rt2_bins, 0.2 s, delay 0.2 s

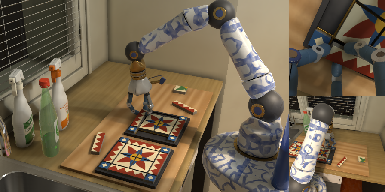R 499 69 46, -12 -10 -99, -24 97 -7, 27, tips 0 -19 145, 19 11 146, -20 11 146. Base. Camera -154 1077 725, 48 -75 -45, -83 -56 4

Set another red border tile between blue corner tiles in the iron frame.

0 128 128 128 128 128 128 234 128 128 128 128 128 128 128 129 129 128 128 128
